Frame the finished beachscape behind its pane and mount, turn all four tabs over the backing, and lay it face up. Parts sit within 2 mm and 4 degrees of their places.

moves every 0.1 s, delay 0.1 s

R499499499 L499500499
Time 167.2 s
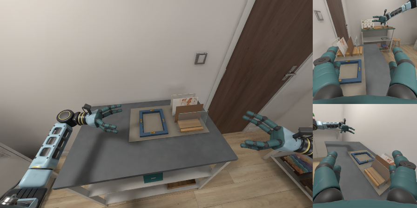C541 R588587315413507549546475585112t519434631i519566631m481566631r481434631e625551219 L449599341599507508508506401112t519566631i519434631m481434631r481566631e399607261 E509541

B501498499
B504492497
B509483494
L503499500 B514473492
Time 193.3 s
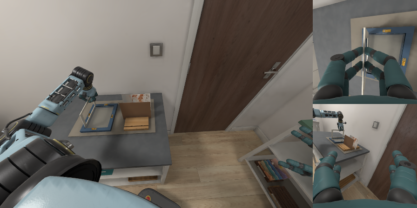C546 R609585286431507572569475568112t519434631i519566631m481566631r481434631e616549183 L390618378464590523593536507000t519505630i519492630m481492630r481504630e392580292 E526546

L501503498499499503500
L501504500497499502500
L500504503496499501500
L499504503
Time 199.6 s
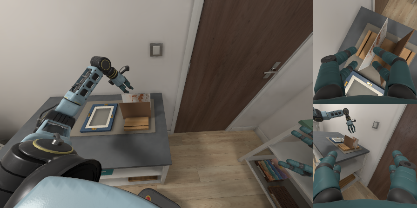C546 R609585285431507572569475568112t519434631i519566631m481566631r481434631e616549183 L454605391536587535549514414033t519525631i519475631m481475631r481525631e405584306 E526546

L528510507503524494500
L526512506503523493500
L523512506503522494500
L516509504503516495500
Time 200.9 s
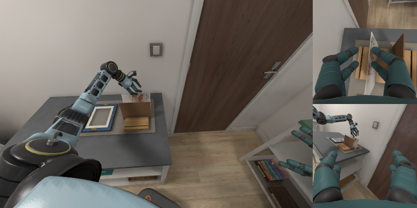C546 R609585285431507572569475568112t519434631i519566631m481566631r481434631e616549183 L468615393555580522516515402024t519520631i519479631m481479631r481521631e415589310 E526546

L508528493t500495500i500504500m500505500r500495500
L508526493t500494500i500504500m500505500r500495500
L506518492t500494500i500504500m500505500r500494500
L503509491t500494500i500504500m500505500r500495500
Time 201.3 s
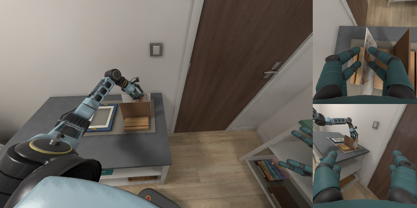C546 R609585285431507572569475568112t519434631i519566631m481566631r481434631e616549183 L470622392555580522516515402014t519514631i519483631m481484631r481516631e415591308 E526546

L501502489t500494500i500504500m500505500r500494500
L500499489t500494500i500504500m500505500r500494500
L500499488t500495500i500504500m500505500r500494500
L500498489i500504500m500505500r500494500
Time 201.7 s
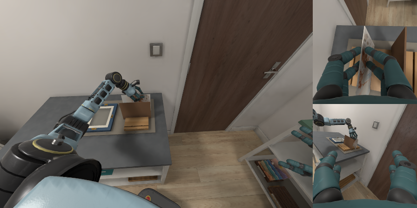C546 R609585285431507572569475568112t519434631i519566631m481566631r481434631e616549183 L471624388555580522516516403001t519506631i519488631m481490631r481508631e414593306 E526546

L500499489i500505500m500505500
L500498489t500495498i500506498m500507497r500494497
L500499492t500487493i500517492m500518490r500483490
L500499495t500480488i500526484m500528481r500473482
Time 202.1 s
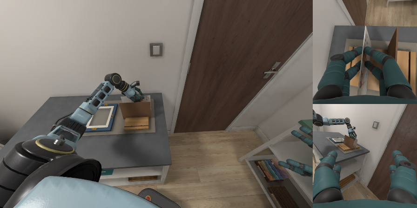C546 R609585285431507572569475568112t519434631i519566631m481566631r481434631e616549183 L471623385555581522516516403000t519505632i519491631m481492632r481506631e412593304 E526546

Lt500479487i500527482m500530479r500472481
Lt500480488r500474482
L499499499500499500500t500481488i500526483
hold
Lm500529480
hold
L499494499
L498485498
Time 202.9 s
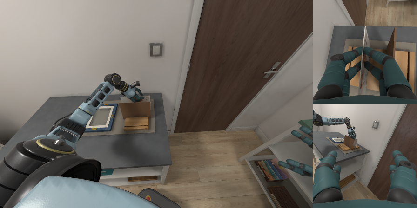C546 R609585285431507572569475568112t519434631i519566631m481566631r481434631e616549183 L471623385555580522516516403000t519503630i519492630m481493631r481504630e411594303 E526546

L493477498e493490504
L485475498
L473479498500497500500
L460487498500493501500
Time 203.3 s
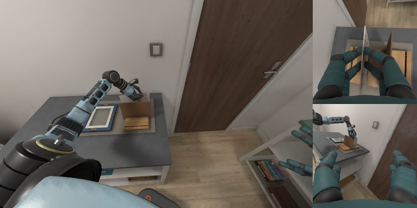C546 R609585285431507572569475568112t519434631i519566631m481566631r481434631e616549183 L469618385555580522516516403000t519503630i519492630m481493631r481504630e409591304 E526546

L453494499501488501500
L453498500502482501500
L456500500502479502500
L459500501503477502500
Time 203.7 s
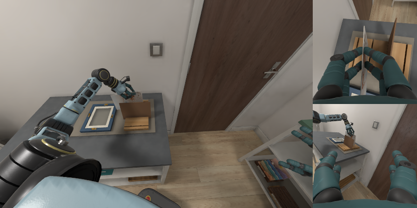C546 R609585285431507572569475568112t519434631i519566631m481566631r481434631e616549183 L456615385552581529527517405000t519503630i519492630m481493631r481504630e402589299 E526546

L461500501503476502500
L461500501503475502500
L461500500503475502500
L460500499503475502500
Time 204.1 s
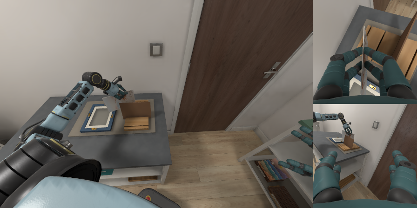C546 R609585286431507572569475568112t519434631i519566631m481566631r481434631e616549183 L443615386541580544550520416000t519503630i519492630m481493631r481504630e397589291 E526546

L460500497503476502500
L460500495502476502500t500482489m500530479r500474483
L460500492502476502500
L460500491502475502500
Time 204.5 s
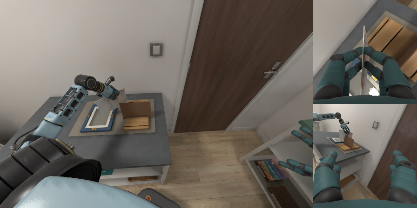C546 R609585286431507572569475568112t519434631i519566631m481566631r481434631e616549183 L430615386526579555571523433000t519503630i519492630m481493631r481504630e395591285 E526546

L459500490503475502500
L459500490503475502500
L459500490503475502500
L459501489502475502500
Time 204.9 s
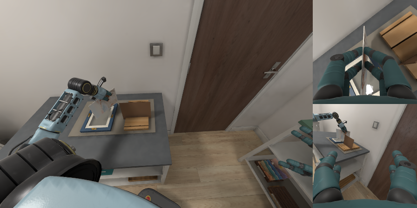C546 R609585286431507572569475568112t519434631i519566631m481566631r481434631e616549183 L415615383506578563587526458000t519503630i519492630m481493631r481504630e395595277 E526546

L458501489502475502500
L458501489502476502500
L458500489503476503500
L459500489503476503500
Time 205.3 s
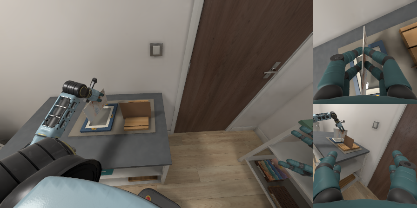C546 R609585286431507572569475568112t519434631i519566631m481566631r481434631e616549183 L401615380488576564594529484000t519503630i519492630m481493631r481504630e396598273 E526546

L466501490502480502500e502503495
L479500493501487501500e500500497
L490500496
hold
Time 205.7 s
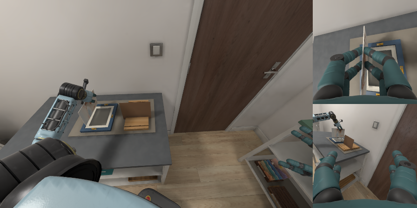C546 R609585286431507572569475568112t519434631i519566631m481566631r481434631e616549184 L391616377474574562595531503000t519503630i519492630m481493631r481504630e397599271 E526546

hold
hold
L500505499499499503500
L500510499498498505500
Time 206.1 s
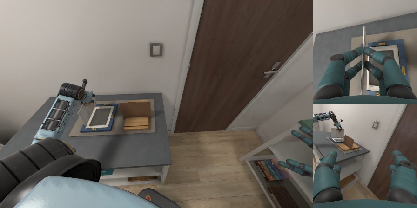C546 R609586286431507572569475568112t519434631i519566631m481566631r481434631e616549184 L390616377473574561595531505000t519503630i519492630m481493631r481504630e397599271 E526546

L499513499498497506500
L498512499498496505500
L498509498
L499506498499497503500
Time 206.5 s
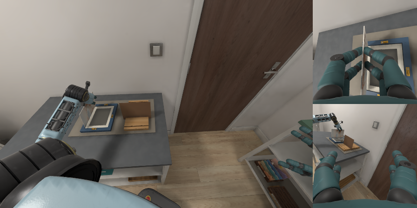C546 R609585286431507572569475568112t519434631i519566631m481566631r481434631e616549183 L390620377466574558593537508000t519503630i519492630m481493631r481504630e397599272 E526546

L501503497499498503500
L502503498499498503500
L501503500498499502500
L499504502497499501500
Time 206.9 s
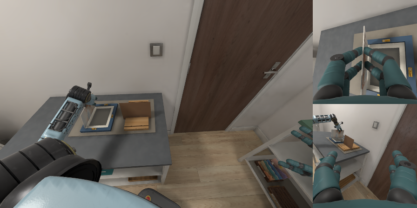C546 R609585286431507572569475568112t519434631i519566631m481566631r481434631e616549184 L390621377462573557591540509000t519503630i519492630m481493631r481504630e397599272 E526546

L498504503
L498503503497499500500
L498502502
L497501500
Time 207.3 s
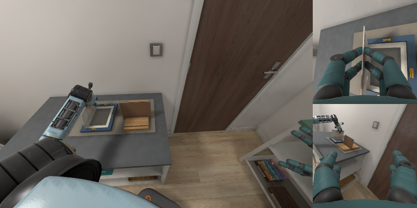C546 R609585286431507572569475568112t519434631i519566631m481566631r481434631e616549183 L390622378461575554591541509000t519503630i519492630m481493631r481504630e397599274 E526546

hold
L498499499501500500500
hold
hold
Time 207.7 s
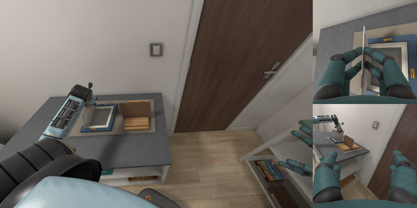C546 R609585286431507572569475568112t519434631i519566631m481566631r481434631e616549184 L389623378461575553591541509000t519503630i519492630m481493631r481504630e397598275 E526546

hold
L501500499t500491496i500515493m500517491r500486493
L502501499500500501500t500499500i500499500m500501500r500501500
L503501500500500502500t500502500i500498500m500498500r500502500
L504501500t500504500i500496500m500496500r500504500
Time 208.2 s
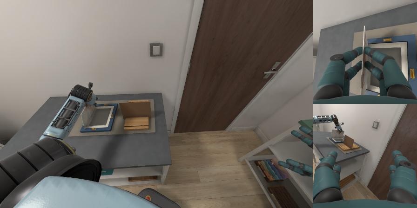C546 R609585286431507572569475568112t519434631i519566631m481566631r481434631e616549183 L390623378461575553591541509000t519505631i519490631m481491631r481506631e397599275 E526546

L507501500500500500500t500512499i500490500m500490499r500511500
L512501500500500496500t500525499i500477500m500477499r500524500
L518502500501500493500t500523500i500478500m500477499r500525500
L524503500501500492500t500517500i500485500m500484500r500518500e504504503
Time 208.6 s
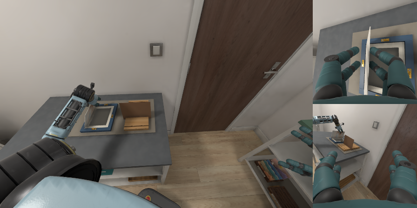C546 R609585286431507572569475568112t519434631i519566631m481566631r481434631e616549183 L392623378462575553591540509030t519522630i519476631m481477631r481521631e398599276 E526546

L527510500501500494500t500508501i500494500
L528518501
L526528501
L523534501
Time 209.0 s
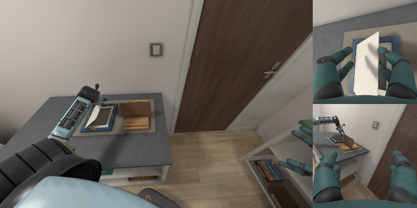C546 R609585286431507572569475568112t519434631i519566631m481566631r481434631e616549183 L401627379466577554593535509051t519534631i519466631m481467631r481533631e400600277 E526546

L519537500
L515537500e510508498
L510532499e507506498
L508524499
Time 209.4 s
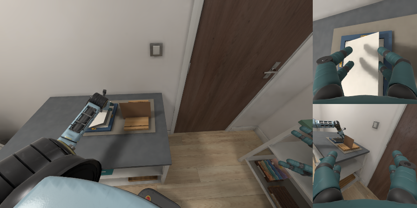C546 R609585286431507572569475568112t519434631i519566631m481566631r481434631e616549183 L407640379466577554593534509052t519534631i519466631m481466631r481534631e404604276 E526546

L508515499
L509507500
L511502500
L511500500
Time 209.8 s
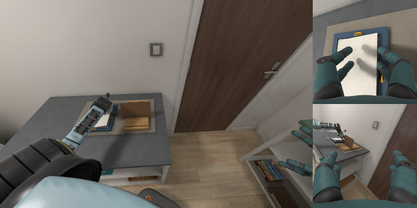C546 R609585286431507572569475568112t519434631i519566631m481566631r481434631e616549183 L410644379466577554593534509052t519534631i519466631m481466631r481534631e405605276 E526546

L510497499
L507493499
L502483499
L498475500
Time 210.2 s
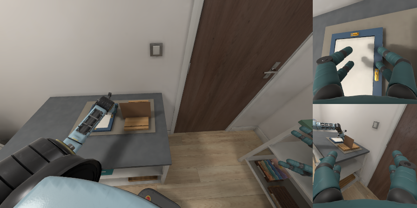C546 R609585286431507572569475568112t519434631i519566631m481566631r481434631e616549183 L413643379466577554593534509052t519534631i519466631m481466631r481534631e407606277 E526546

L497477500
hold
hold
hold
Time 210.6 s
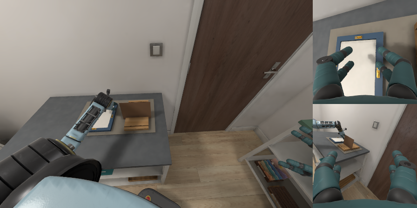C546 R609585286431507572569475568112t519434631i519566631m481566631r481434631e616549183 L412636379466577554594534509052t519534631i519466631m481466631r481534631e406605278 E526546

hold
L503483498499508499500t500495500i500505500m500505500r500495500e491492500
L507466498499515498500e484487499
L513454497498521497500t500495500i500505500m500505500r500495500
L517453496498524497500t500494500i500505500m500505500r500495500
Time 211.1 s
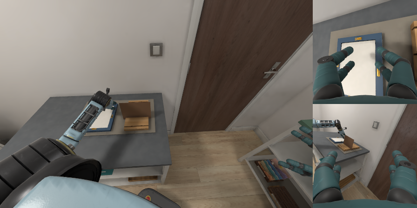C546 R609585286431507572569475568112t519434631i519566631m481566631r481434631e616549183 L413632379470578555594534503045t519531631i519469631m481469631r481531631e403604278 E526546

L521456496498525497500t500498500i500502500m500501500r500499500
L524460496498525497500t500494498i500509498m500509498r500491498
L527465496498525497500t500498500i500502500m500502500r500497500
L529468496498525497500t500495499i500506499m500506499r500494499
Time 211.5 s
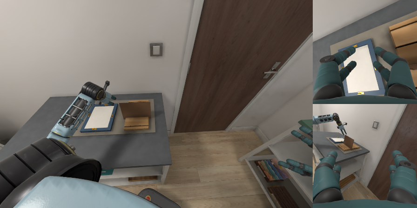C546 R609585286431507572569475568112t519434631i519566631m481566631r481434631e616549184 L420618378488580559593530477036t519526631i519474631m481473631r481527631e399599279 E526546

L531473496498525497500t500501501i500499501m500499501r500501501e494488511
L532476495498525497500e495488512
L534480495498524496500e496489513
L535483495498525496500t500501500
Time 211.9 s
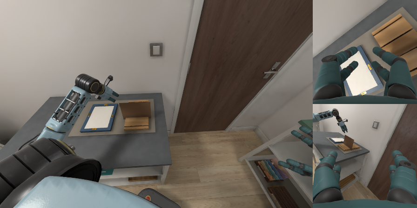C546 R609585286431507572569475568112t519434631i519566631m481566631r481434631e616549183 L430609377507581558584527452032t519524631i519476631m481476631r481524631e397596282 E526546

L536488495498525496500i500499500
L537491495498525496500
L537495495498525497500
L536497496498524497500
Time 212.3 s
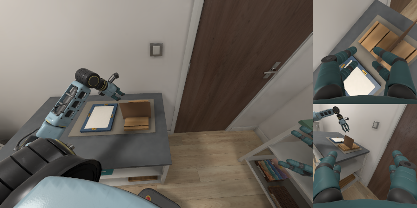C546 R609585286431507572569475568112t519434631i519566631m481566631r481434631e616549183 L442604375525582552568523431034t519525631i519475631m481476631r481524631e397593286 E526546

L535500496498525497500
L534503496498525496500
L533506496498525496500
L532509496498525496500
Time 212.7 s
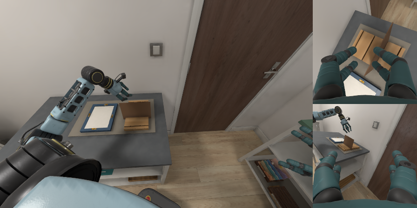C546 R609585286431507572569475568112t519434631i519566631m481566631r481434631e616549183 L454604374540582541548520414034t519525631i519475631m481476631r481525631e398591291 E526546

L529512497498524496500
L526513497498523497500
L518510498499517497500
hold
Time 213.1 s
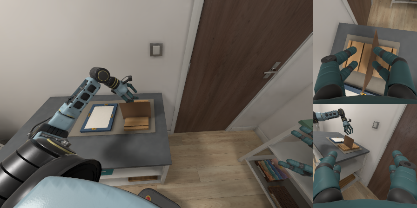C546 R609585286431507572569475568112t519434631i519566631m481566631r481434631e616549183 L465607373552581526523516404034t519525631i519475631m481476631r481525631e401590296 E526546

L503502498
hold
hold
hold
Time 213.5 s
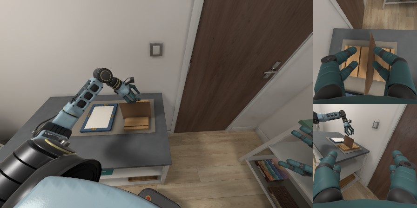C546 R609585285431507572569475568112t519434631i519566631m481566631r481434631e616549183 L467609372556580521515515402034t519525631i519475631m481476631r481525631e402591297 E526546

L502510499t500495500i500505500m500505500r500495500
L505520497500499501500
L508528496t500495500i500505500m500505500r500495500
L508530495t500495500i500505500m500505500r500495500
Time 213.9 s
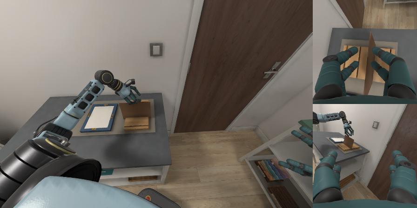C546 R609585286431507572569475568112t519434631i519566631m481566631r481434631e616549183 L468613372555581522516515402026t519521631i519479631m481479631r481521631e402592297 E526546

L508529496t500495500i500505500m500505500r500495500
L508526496t500495500i500505500m500505500r500495500
L505519495t500495500i500505500m500505500r500495500
L503510494t500495500i500505500m500505500r500495500
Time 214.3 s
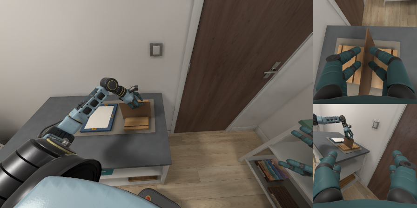C546 R609585286431507572569475568112t519434631i519566631m481566631r481434631e616549183 L471623371555581522516515403014t519515631i519485631m481485631r481515631e404595294 E526546

L501503493t500495500i500505500m500505500r500495500
L500500492t500495500i500505500m500505500r500495500
L500499492t500495500i500505500m500505500r500495500
L500498493t500495500i500505500m500505500r500495500
